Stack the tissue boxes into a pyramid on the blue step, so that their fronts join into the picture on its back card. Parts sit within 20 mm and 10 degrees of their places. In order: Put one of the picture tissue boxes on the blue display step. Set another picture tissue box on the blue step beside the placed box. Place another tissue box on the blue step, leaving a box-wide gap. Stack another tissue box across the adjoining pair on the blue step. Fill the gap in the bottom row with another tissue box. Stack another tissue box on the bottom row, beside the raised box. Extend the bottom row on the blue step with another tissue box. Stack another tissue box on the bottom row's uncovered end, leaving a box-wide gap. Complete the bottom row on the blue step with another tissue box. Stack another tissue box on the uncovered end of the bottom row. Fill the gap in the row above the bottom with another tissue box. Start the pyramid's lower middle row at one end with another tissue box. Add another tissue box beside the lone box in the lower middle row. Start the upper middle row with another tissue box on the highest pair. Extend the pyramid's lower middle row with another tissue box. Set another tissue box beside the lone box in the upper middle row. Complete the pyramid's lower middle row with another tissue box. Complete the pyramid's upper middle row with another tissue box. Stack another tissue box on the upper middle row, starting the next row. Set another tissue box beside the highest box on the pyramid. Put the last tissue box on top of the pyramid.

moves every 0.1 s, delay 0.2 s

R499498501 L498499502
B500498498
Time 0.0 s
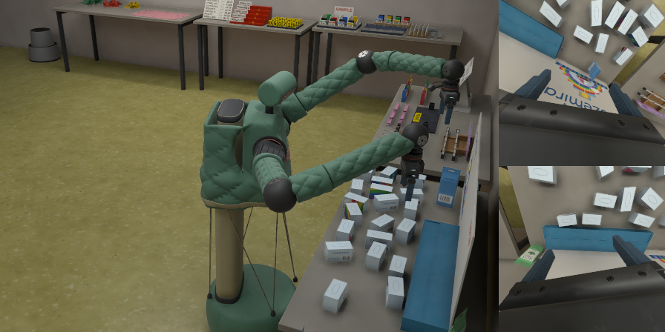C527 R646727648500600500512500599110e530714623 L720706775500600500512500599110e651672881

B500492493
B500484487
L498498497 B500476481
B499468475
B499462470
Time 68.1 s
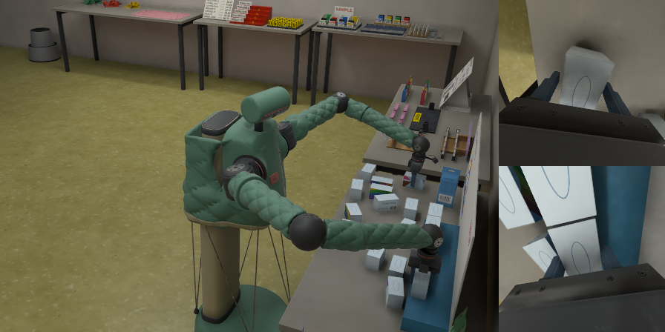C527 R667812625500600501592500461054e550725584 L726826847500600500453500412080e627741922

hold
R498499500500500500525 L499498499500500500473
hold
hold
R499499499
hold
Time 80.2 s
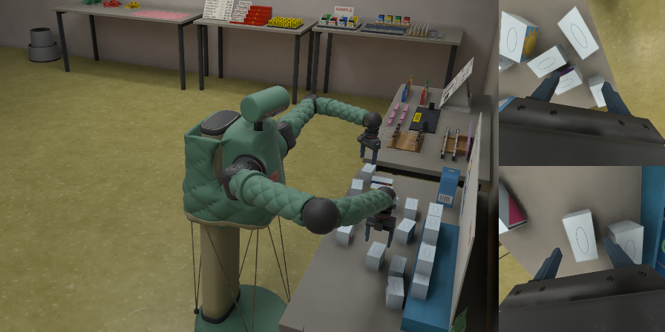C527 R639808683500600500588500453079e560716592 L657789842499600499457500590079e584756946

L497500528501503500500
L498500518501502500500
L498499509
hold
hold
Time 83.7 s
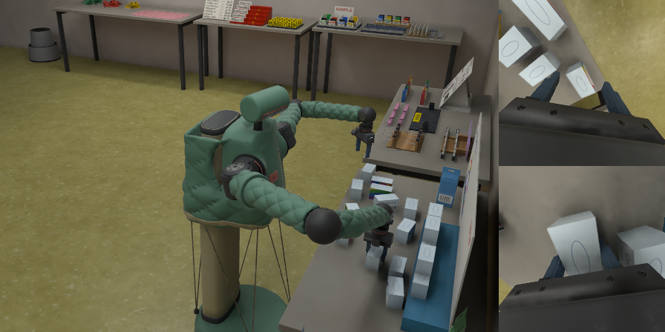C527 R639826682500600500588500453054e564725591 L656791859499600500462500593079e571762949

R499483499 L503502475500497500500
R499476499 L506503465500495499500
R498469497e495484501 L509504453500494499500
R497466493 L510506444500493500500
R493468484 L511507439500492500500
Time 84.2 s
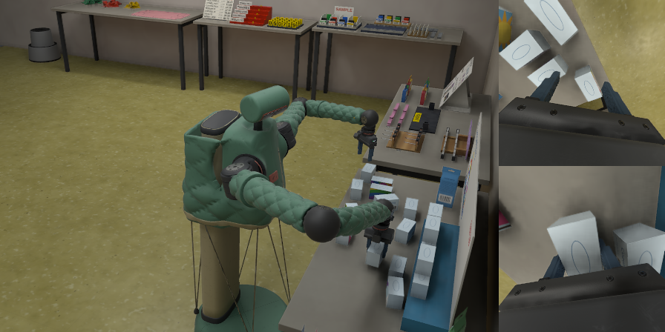C527 R639818682500600500588500453054e561720591 L659792847500600500457500590079e586755945

R490472474500499500500 L512507436499492500500
R485479462 L512506434499492500500
R483486453500498500500e460501481 L512506435500492500500e565475457
R480491445500498500500e453505480 L512507435500492499500e565475453
R479493442500498500500e451509481 L512506437499492499500e559478450
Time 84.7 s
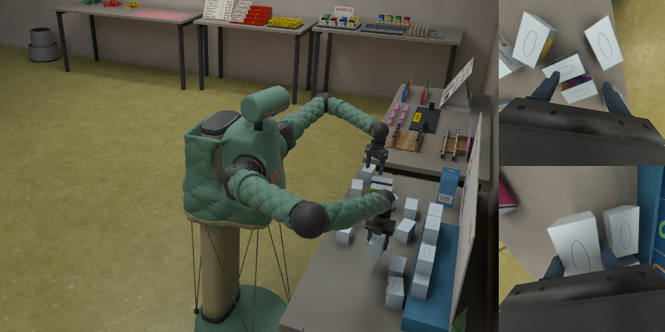C527 R635805669500600500589500454054e543717583 L665797814499600500445500583079e620742928

R478495440500498500500e451512482 L512507437499492500500e556482445
R481495440500498500500e454512486 L513507438499492500500e554485443
R486495440500498500500e459512489 L513507437500492499500e552488438
R491496440499498500500e467511492 L513507437500492499500e547491437
R500496443499498500500e479509495 L513507436499492500500e543493435
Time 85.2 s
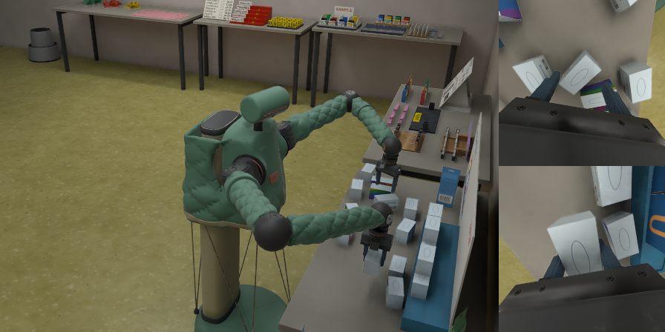C527 R625802638500600501591500458054e515722574 L672801780499600500433499574079e648732900

R508497449500498500500e494506498 L513507438499492500500e537496436
R518497457e508502501 L513507439499492499500e534498436
R526499465e520500503 L512507441499492499500e530500436
R533500474499499500500e532498505 L511505449499493499500e523501444
R536502480e538499506 L509504460499495500500e516502455
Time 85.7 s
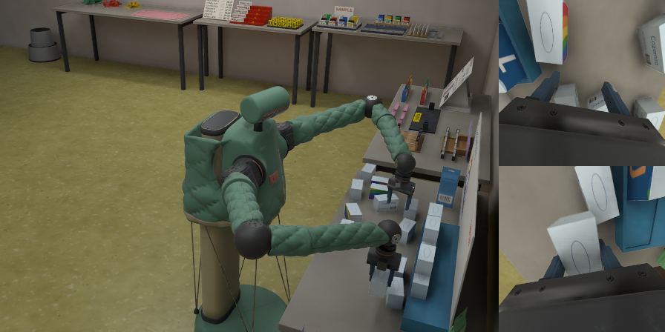C527 R628802610500600501592500460054e510725573 L679806746500600500422499563079e666729867

R536501485e539499508 L506502474499496500500e512504467
R534501488e538500508 L503501485
R530501490e535502508 L501499493
R524501492e530504507
R517500494e524503506
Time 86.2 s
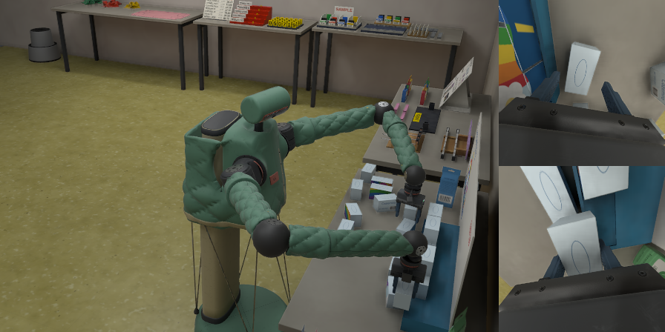C527 R647804600500600501592501461054e525724576 L682809729499600500418500557079e671729853

R510499497e519502505 L499499502
R505498499
hold
hold
R499498502
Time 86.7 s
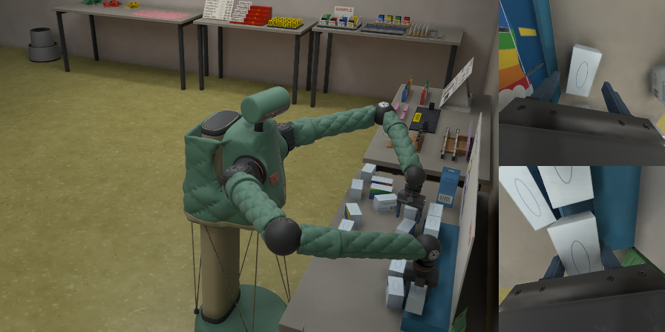C527 R654805597500600501592500461054e530724577 L682808729500600499418500557079e671729853

hold
hold
R500498502
R500497503 L500498502
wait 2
L499499502
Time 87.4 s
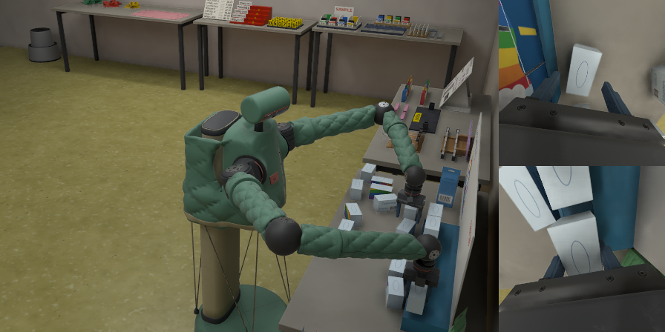C527 R654804597500600501592500461054e530724577 L683808729500600499418500557079e671729854

hold
R500499503 L499501501
R503502506 L499507501
R505506508 L500515502501500499500
R505509506 L500524502
R502511504500501500500 L499528501
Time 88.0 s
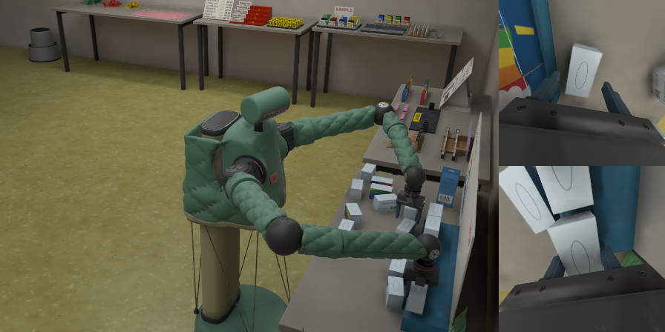C527 R655806599500600501592500461054e532724578 L683812729500600500418500557079e671731853

R500511503 L499528501
R499509502 L499523501e504514491
R499506501 L499517501e503509493
R499502501 L499509501
R499501501
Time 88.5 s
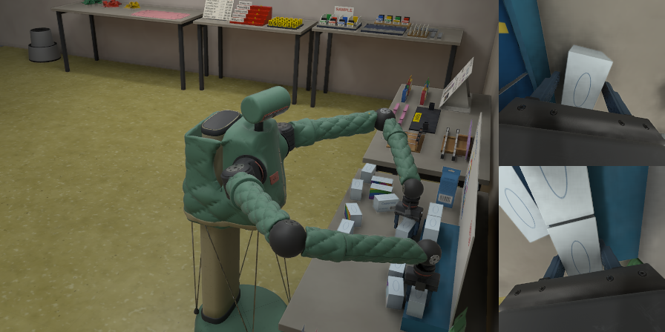C527 R656812600500600501592500460054e534726578 L683825729500600500418500557079e673737851

L499499501
hold
hold
R499499501499500500525 L500499501500500500474
hold
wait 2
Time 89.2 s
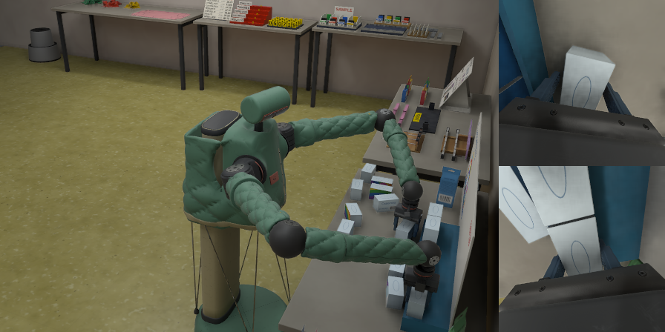C527 R656813599500600500592500460067e534727578 L683826729500600501418500557067e673737851

hold
hold
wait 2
R500492502 L499495501
R500486502 L499490501
R499476501 L499482501
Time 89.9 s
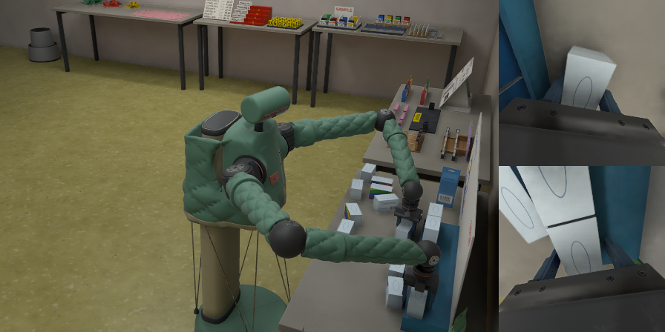C527 R656812600500600500592500460079e534727578 L683826729500600501418500557055e673737851

R497468500e503490503 L499476501
R491461499e495488501 L499469499
R484458496e488488499 L497465495500499500500
R473461492e479492496 L493466487
R465465490e471496494 L489469477500499500500
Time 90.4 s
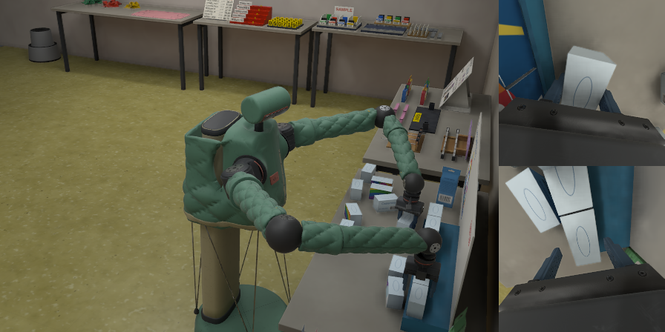C527 R653796599500600500592500460079e528721577 L682813728500600501418500557055e672731852

R455471486e462501492 L485476467500498500500
R449477484e457504492 L481480458500497500500
R445480483e453507493 L478484451500497500500
R443481484e450511494 L476487446500497500500
R446482485e453513496 L475489445499497500500
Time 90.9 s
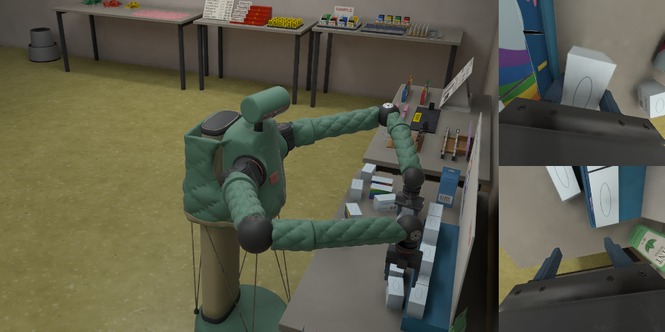C527 R629782591501600500592499460079e502721573 L674801709500600501416500554055e674724834

R450483486e459513498 L475488445499497500500
R457485489e468511500 L475489446500497500500
R466487491 L475489445500497500500
R477491494 L476489445499497500500e493499438
R485494497 L475488444499497500500e490498438
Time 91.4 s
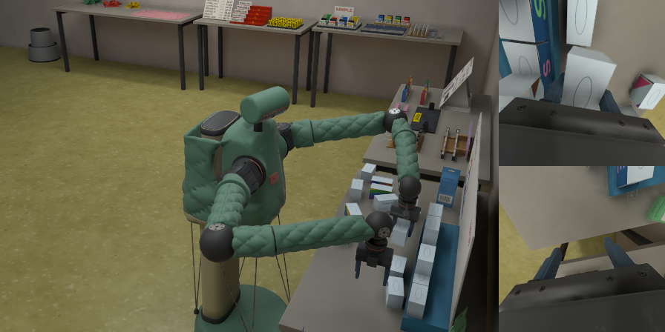C527 R605774584501600500592499461079e478728573 L660796679500600501413500549055e674721804

R492496500 L474487444500497500500e487499437
L475488446500497500500e484500438
L475488446499497499500
L475487444499497499500
L478487447499497500500
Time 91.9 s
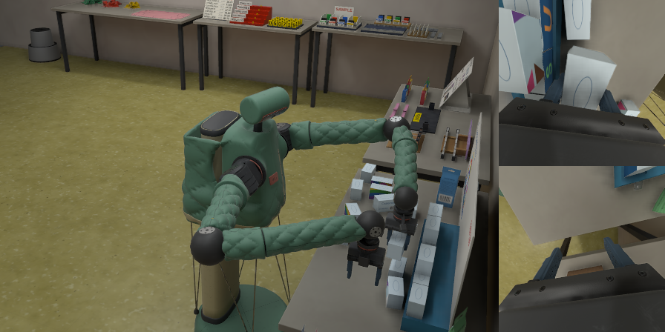C527 R600773582500600500592500460079e475730573 L645790646500600501410500543055e666718773

L481489449
L490492456500498500500
L500494461500498499500
L512496468
L522499476
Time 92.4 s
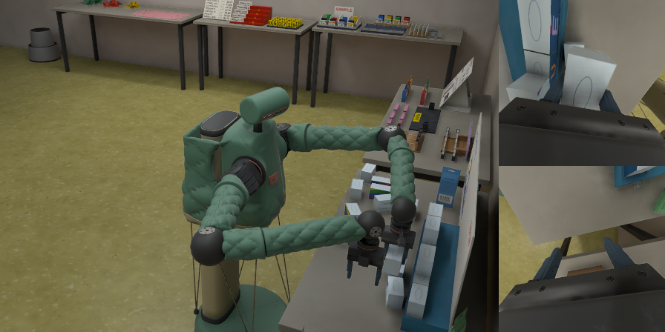C527 R600773582500600500592500460079e475730573 L640786622500600502408499540055e655719748

L530501482
L534502486
L530502489
L524501492
L516500495
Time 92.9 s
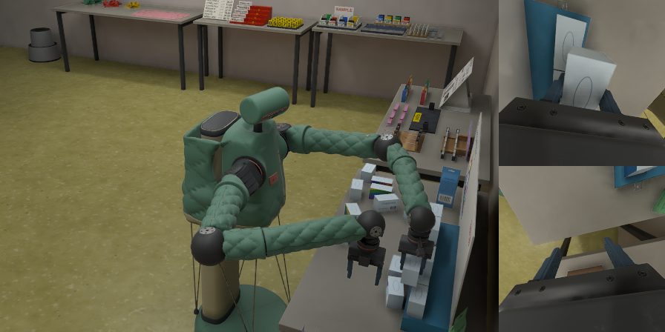C527 R601773582500600500592500460079e475730573 L654788611500600501408500539055e650724739

L510499498
L505499500
hold
hold
L499498502
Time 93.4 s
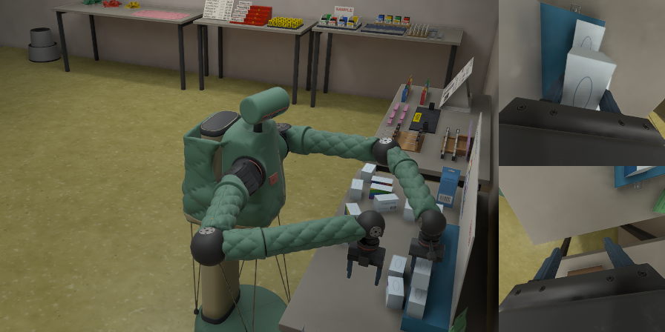C527 R601773582500600500592500460079e475730573 L659788609500600501408500539055e648726736

hold
hold
hold
L499497502
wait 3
L503503506499499500500
L507509510
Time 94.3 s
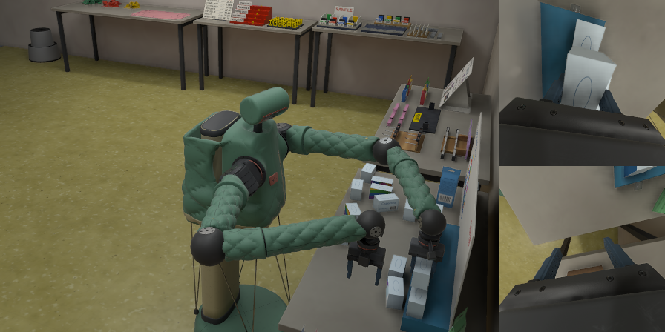C527 R601773582500600500592500460079e475730573 L659788609501600501408500539055e648726736

L507513509
L502514504
L499512502
L498508501
L499503502
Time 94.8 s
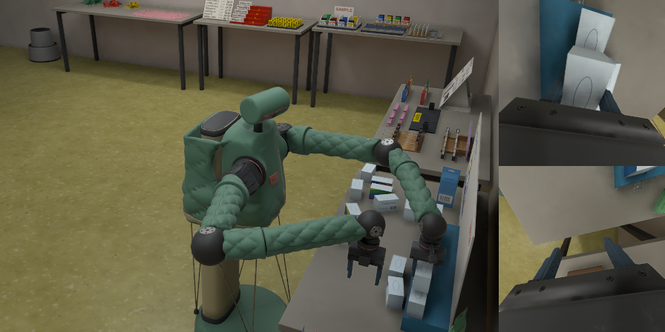C527 R601773582500600500592500460079e475730573 L662795612501600500408500539055e651729739

hold
hold
hold
L499499501500500501525
hold
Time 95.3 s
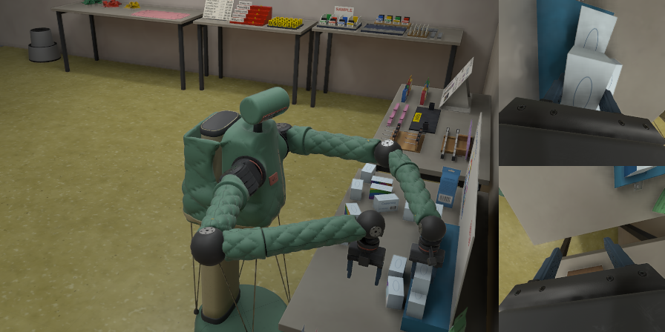C527 R601773582500600500592500460079e475730573 L662796612501600501408500539055e651730739

hold
hold
hold
hold
L499492502
L499485502
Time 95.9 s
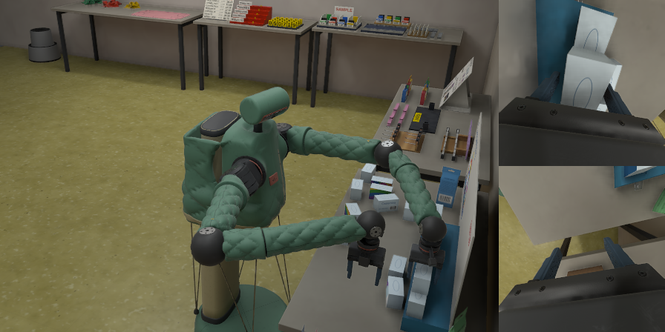C527 R601773582500600500592500460079e475730573 L662796612500600501408499539080e651730739

L499474502e492492492
L499468505e493488494
L500462512499500500500
L500464521498500500500
L502469533497500501500
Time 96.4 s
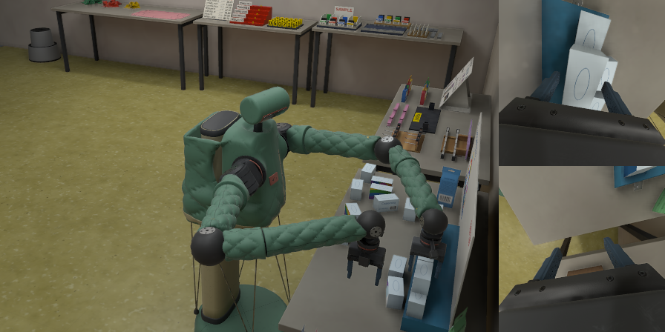C527 R601773582500600500592500460079e475730573 L661785613500600500408500539080e651722742

L501477544496500502500
L502488554495500502500
L502495560495500503500
L501499564495500503500
L501500563495500503500e521507563
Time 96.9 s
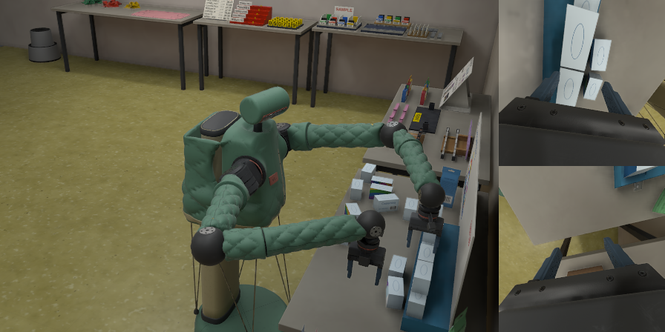C527 R601773582500600500592500460079e475730573 L662774634498600493408501539080e665716770

L501500564495500503500e517507564
L501500565495500503500
L501501565495500503500
L502500566495500503500
L502500564495501503500e503514565
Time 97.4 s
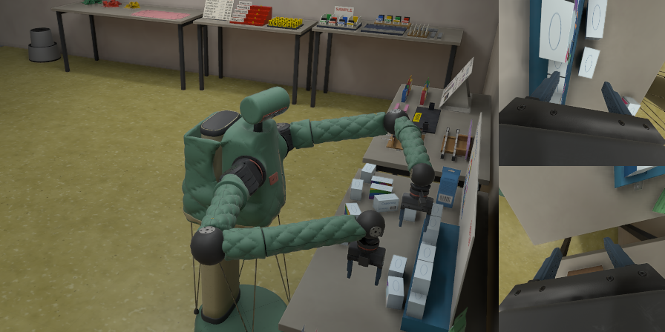C527 R600773582500600500592500460079e474730573 L664774671493598482408500539080e674719808

L502500565495501503500e499513568
L501500564495500503500
L501500565495500503500
L501500565494500503500
L502500565494500503500e483519567
